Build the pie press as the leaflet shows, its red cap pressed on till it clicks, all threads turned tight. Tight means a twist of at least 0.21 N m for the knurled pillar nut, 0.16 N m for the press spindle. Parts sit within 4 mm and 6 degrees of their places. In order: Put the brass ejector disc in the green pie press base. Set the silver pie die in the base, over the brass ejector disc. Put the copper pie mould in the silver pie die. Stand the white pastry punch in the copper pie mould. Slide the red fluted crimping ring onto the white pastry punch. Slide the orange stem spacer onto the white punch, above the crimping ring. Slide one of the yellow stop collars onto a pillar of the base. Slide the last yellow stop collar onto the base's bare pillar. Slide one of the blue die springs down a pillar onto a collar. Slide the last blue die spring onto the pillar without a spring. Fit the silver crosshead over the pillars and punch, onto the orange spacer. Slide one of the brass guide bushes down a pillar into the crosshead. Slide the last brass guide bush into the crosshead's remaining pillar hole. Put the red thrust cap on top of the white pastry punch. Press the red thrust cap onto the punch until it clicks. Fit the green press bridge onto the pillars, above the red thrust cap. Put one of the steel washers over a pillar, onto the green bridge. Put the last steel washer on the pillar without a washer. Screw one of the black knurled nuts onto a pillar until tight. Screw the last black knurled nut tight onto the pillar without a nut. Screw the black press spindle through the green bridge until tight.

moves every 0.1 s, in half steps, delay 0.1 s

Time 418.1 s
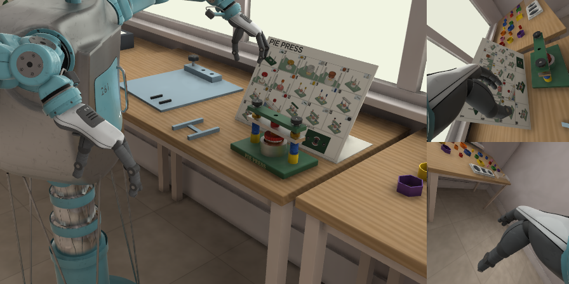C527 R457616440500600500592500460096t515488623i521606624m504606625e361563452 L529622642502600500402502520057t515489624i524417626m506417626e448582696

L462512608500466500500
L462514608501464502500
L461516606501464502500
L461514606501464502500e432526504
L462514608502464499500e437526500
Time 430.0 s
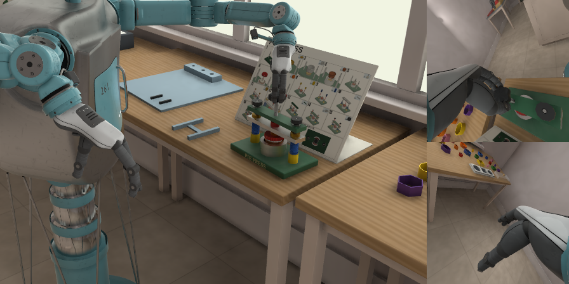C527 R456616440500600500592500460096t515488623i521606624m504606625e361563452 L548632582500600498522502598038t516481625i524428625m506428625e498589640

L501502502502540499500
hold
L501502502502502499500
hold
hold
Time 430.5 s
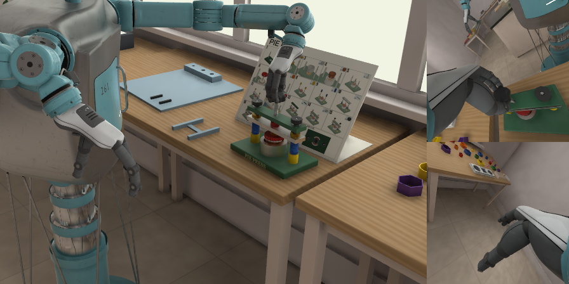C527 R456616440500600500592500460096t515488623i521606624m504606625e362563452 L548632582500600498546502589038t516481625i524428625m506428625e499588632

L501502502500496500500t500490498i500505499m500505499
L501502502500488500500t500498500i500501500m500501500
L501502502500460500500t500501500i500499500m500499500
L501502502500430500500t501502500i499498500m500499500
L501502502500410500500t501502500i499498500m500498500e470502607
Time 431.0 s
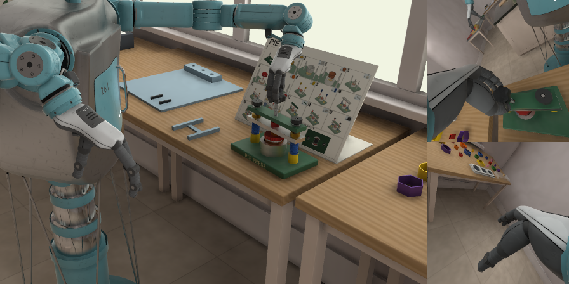C527 R456616440500600500592500460096t515488623i521606624m504606625e362563452 L548632582500600499529501596041t516482625i524427626m506426625e497590643

L500500500500400500500t501503500i500498500m500498500
L499500498498400501500t500506500i500493500m500493500
L499498498497406499500t499505500i500493500m500493500
L497498499497412499500t499503500i500495500m500495500
L497498499497414499500i500499500m500499500
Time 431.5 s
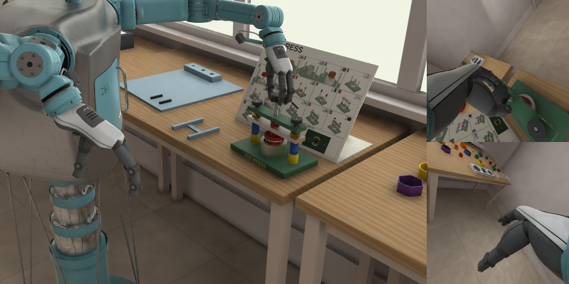C527 R457616440500600500592500460096t515488623i521606624m504606625e362563452 L548632582501600500453500588053t516487625i524420626m506420626e492586658

L499500498497412499500
L501500497499406498500
L501498497500398500500
L502498499500394500500
L502500499499392498500
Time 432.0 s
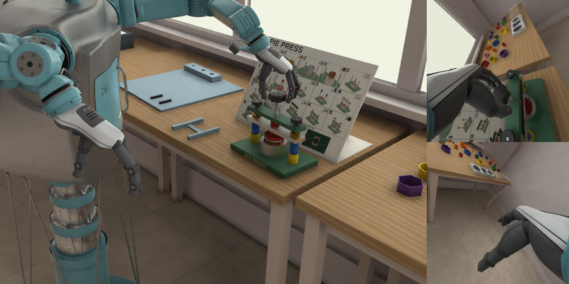C527 R456616440500600500592500460096t515488623i521606624m504606625e362563452 L548632582501600500401501516055t516488625i524418626m506418626e494581652

L502500499499392498500e528494409
L502500499500392500500
L500500500501392502500e517492394
L497504499501392502500e510482390
L499500498502418499500e501480418
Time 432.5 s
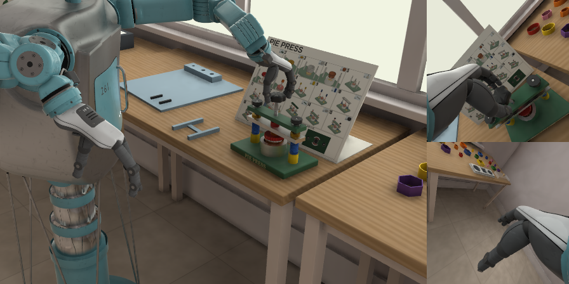C527 R457616440500600500592500460096t515488623i521606624m504606625e362562452 L548632582501600501432501427055t516488625i524419626m506419626e499579626

L500498500502462499500
L501498502500490500500
hold
L499500498t500499500m500501500
Lt500495500i500505500m500505500
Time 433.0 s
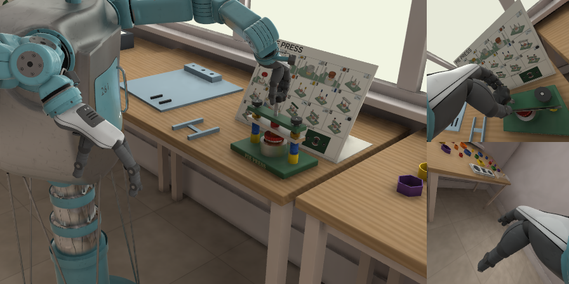C527 R457616440500600500592500460096t515488623i521606624m504606625e362563452 L548632582501600502454502411055t516488625i524419626m506419626e499578621

hold
Lt499495500i500505500m500505500
Lt499496500i500506500m500505500
Lt500496500i500506500m500505500
Lt500496500i500506500m500505500
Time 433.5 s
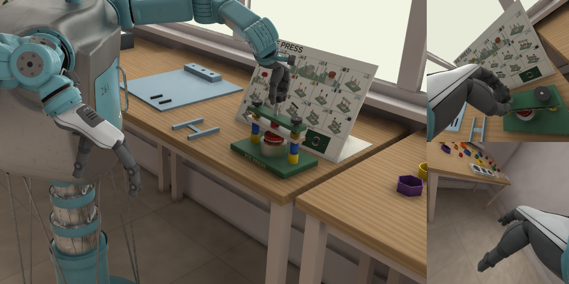C527 R457616440500600500592500460096t515488623i521606624m504606625e361563452 L548632582501600502454502411044t515483625i524424626m506425626e499578621

Lt500497499i500502499m500502499
Lt501491498i499504499m500504498
Lt501485497i499506498m500506497
Lt501484497i499508499m500507498
L500500500500528500500t501484497i499509498m500508498
L500500500500570500500
L501500502500596500500e490480593
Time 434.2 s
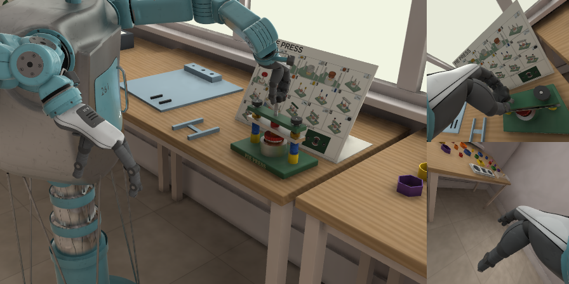C527 R457616440500600500592500460096t515488623i521606624m504606625e362563452 L548632582501600502442502419039t515481624i524428625m507427625e499577627

L498500501500604500500i499508499
L498500501500606500500
L500500500501608502500e474500595
L498500501501608502500
L498500501498606501500
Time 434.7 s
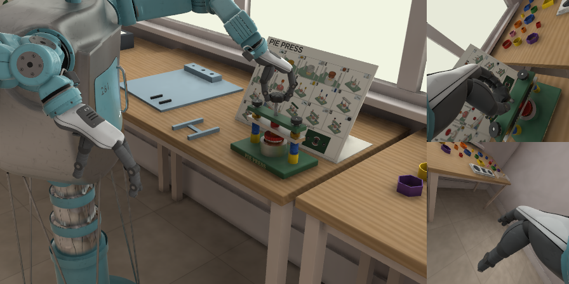C527 R457616440500600500592500460096t515488623i521606624m504606625e361563452 L548632582502600501400502501039t516481624i524427626m507427625e494576652

L498500501498600501500e474508558
L498500501498590501500
L500500500501584502500
L500500500499582503500
L500500500498582501500
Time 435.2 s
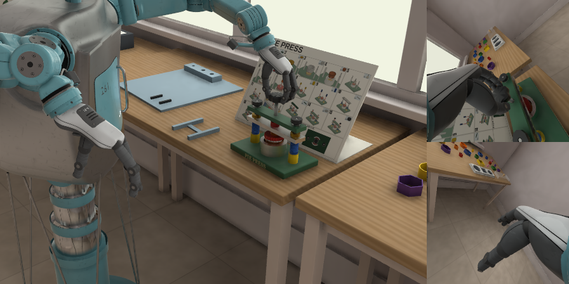C527 R457616440500600500592500460096t515488623i521606624m504606625e361562452 L548632582501600500434501576038t516480624i524427626m507427625e491580660

L500498500500586500500e518552469
L501500502502596499500
L501500502500602500500
L501500502500600500500t499485497
L500500500502588499500
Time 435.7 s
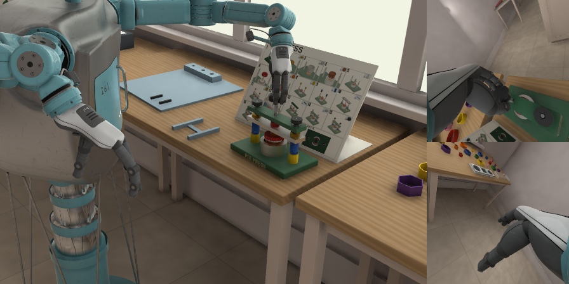C527 R457616440500600500592500460096t515488623i521606624m504606625e361562452 L548633582500600499503501600039t516480624i524427626m507427625e495589649

L500498500502552499500
L500498500502520499500
hold
hold
hold
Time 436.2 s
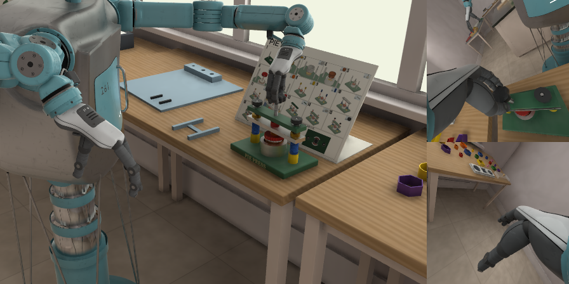C527 R457616440500600500592500460096t515488623i521606624m504606625e362562452 L548633582499600499543502590038t515481624i524428626m507427625e499589633

hold
hold
L501496502
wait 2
L501496502499496498500t500489499i499506499m500505499
L501498502499486498500t500497500i500502500m500502500
L501498502500456500500t500501500i500499500m500499500
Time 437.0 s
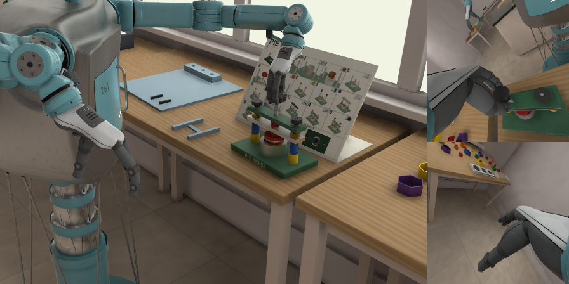C527 R457616440500600500592500460096t515488623i521606624m504606625e361562452 L548633582500600499539501592039t515481625i524427626m507426626e499589636

L501498502500424500500t500501500i500499500e477498598
L501498502500406500500t500502500i500498500m500498500
L498500501500400500500t500503500i500498500m500498500
L497502499497404499500t500506500i499493500m500494500
L497502499497410499500i499492499m500494499
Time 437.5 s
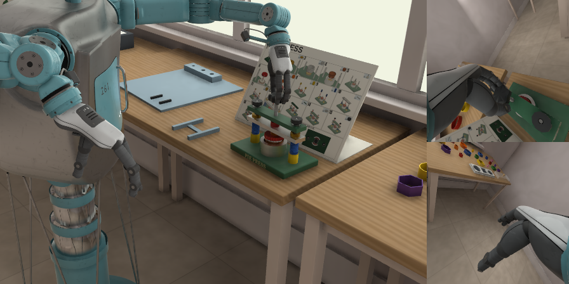C527 R457616440500600500592500460096t515488623i521606624m504606625e362562452 L548632582501600500463500593047t515485625i524423626m507423626e492586657

L497502499498414501500i499495500e489462520
L499500498498414501500t500501500e497474503
L499500498497414499500i500501500
L500500500497408499500
L502500499500400500500
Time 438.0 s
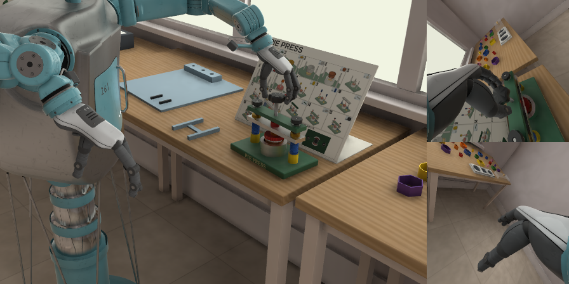C527 R457616440500600500592500460096t515488623i521606624m504606625e362562452 L547632582501600500412501547055t515488625i523418626m507418625e491581659

L504498498500394500500e529484428
L504498498500392500500
L502500499500390500500
L500502500500390500500
L497502499502392499500e516498396
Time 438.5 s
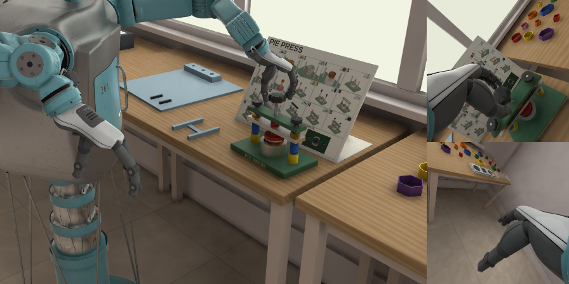C527 R456616440500600500592500460096t515488623i521606624m504606625e362562452 L548632582502600500411501455055t515488625i523419626m507418625e497579641

L497502499503394501500e507476389
L499500498500420500500
L500496500500460500500
hold
Le498490496
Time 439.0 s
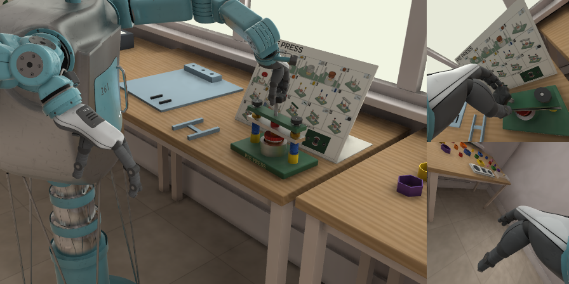C527 R456616440500600500592500460096t515488623i521606624m504606625e361562452 L548632582501600502458502409055t515488625i524419626m507418625e499577620

hold
hold
hold
hold
hold
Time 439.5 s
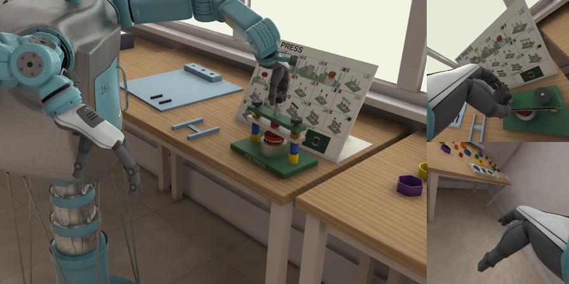C527 R457616440500600500592500460096t515488623i521606624m504606625e362562452 L548632582501600502457502410055t515488625i524419626m507418625e499576620

L500502500
hold
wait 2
Lt501497500i500503500m500503501
Lt501495500i500505500m500505501
hold
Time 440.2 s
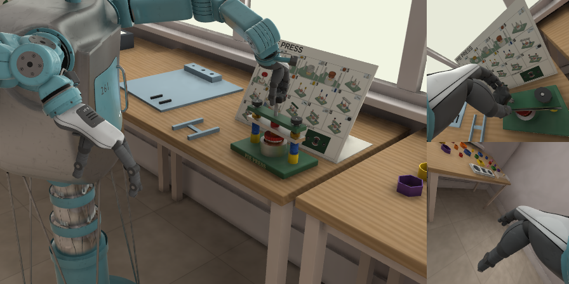C527 R457616440500600500592500460096t515488623i521606624m504606625e362562452 L548632582501600502457502410052t515487625i524420626m507419625e499576620

Lt500495500i500505500m500505500
Lt500496500i500505500m500506500
Lt500496500i500505500m500506500
Lt500501500i500506500m500506500
Lt500497499i500502499m500502499
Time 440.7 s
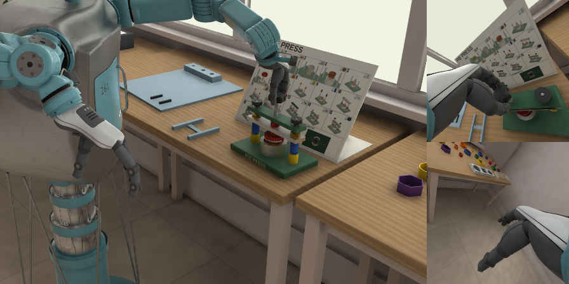C527 R457616440500600500592500460096t515488623i521606624m504606625e362562452 L548632582501600502457502410041t515483625i524427626m507427626e499576620

Lt500490498i500504499m500504498
Lt501483497i499506499m499506498
L499500498500510500500t501483497i499507499m499507498
L500500500500548500500t501483497i499508499m499508498
L500500500500588500500i499509498
L500500500500608500500
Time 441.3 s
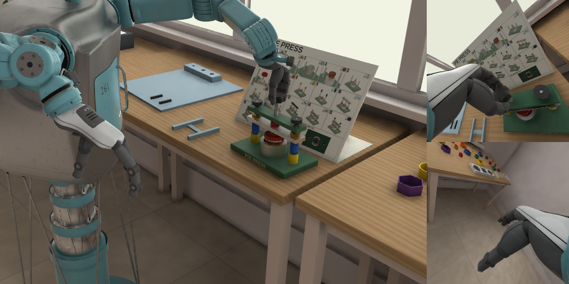C527 R457616440500600500592500460096t515488623i521606624m504606625e362562452 L548633582501600502445502416038t515481624i524427626m506428625e499575623

L500500500500610500500e482490604
L498500501498610501500
L498500501498610501500e472504596
L498500501498610501500
L497500499500608500500e472506565
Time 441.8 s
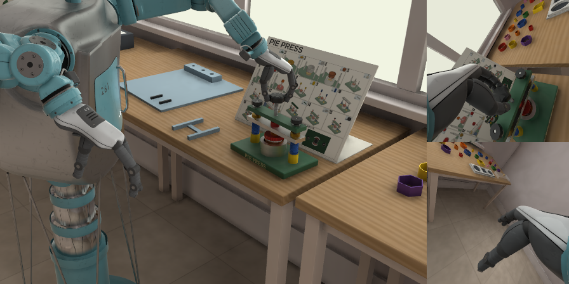C527 R457616440500600500592500460096t515488623i521606624m504606625e361563452 L548633582502600501400502500038t516480624i524427625m506428625e494574649

L498500501501596502500
L498500501499586503500
L500500500498582501500e496522512
L500500500498582501500t500485497i499510498m501509497
L500500500499582503500e512556482
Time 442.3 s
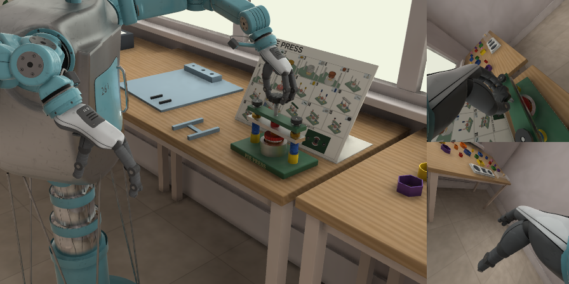C527 R457616440500600500592500460096t515488623i521606624m504606625e361563452 L548633582502600499441502581038t516480624i523427625m506427626e491579659

L500500500501590502500e525574455
L500500500500600500500
L498500501500602500500
L500500500500594500500
L500500500502580499500
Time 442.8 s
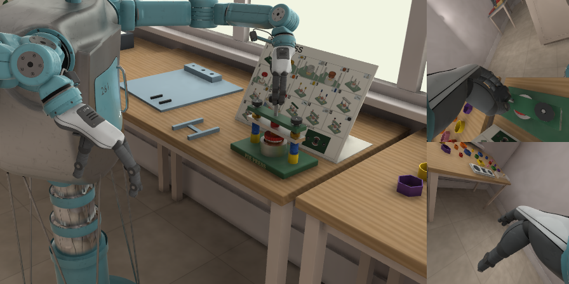C527 R457616440500600500592500460096t515488623i521606624m504606625e362562452 L548633582500600498521502598038t515480624i524427625m506427625e498590640

L498500501502548499500
hold
hold
Li499508499
L501498502502496499500t501493499i500504499m500504499
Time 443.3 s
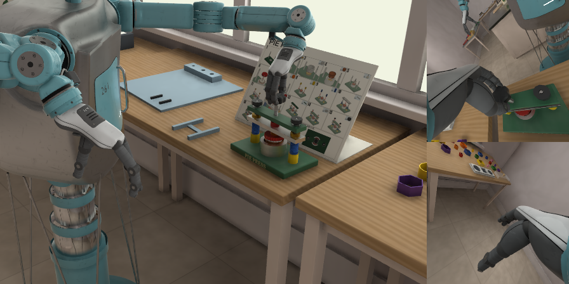C527 R457616440500600500592500460096t515488623i521606624m504606625e362562452 L548633582499600499548502588038t514481624i524428625m507428625e499589630

L501498502502488499500t501500500i500499500m500500501
L501500502502458499500t500501500m500499500
L501500502499428498500t500501500i500498500m500498500e478506606
L500500504499410498500t500502500i500498500m500498499
L499500503498402501500t501503500i500497500m500497500
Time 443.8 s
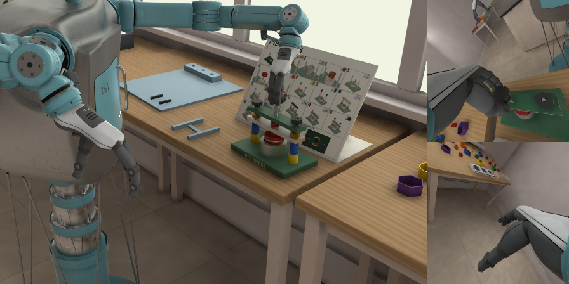C527 R457616440500600500592500460096t515488623i521606624m504606625e361562452 L548633582500600499514500599042t514483624i524426625m507426626e496590648

L500500500498402501500t501505500i500492500m500493500
L500500500497406499500m500493500
L498500501499412498500i500496500m500495500e482464535
L497500499497414499500m500499500
L499500498498414501500e501484497
